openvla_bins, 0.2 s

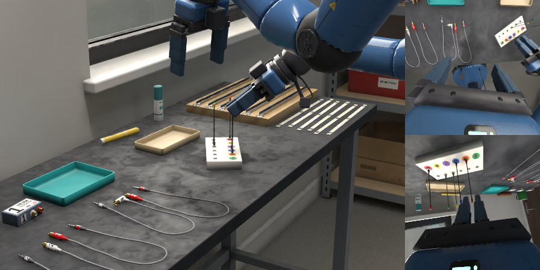R 71 -60 1513, -77 60 22, -1 33 -94, 14. L -9 -137 1267, -8 88 48, 71 -28 65, 94. Camera 582, 0 -94 -33

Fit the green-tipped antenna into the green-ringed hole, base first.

126 112 126 128 128 128 37 128 128 128 128 128 128 255
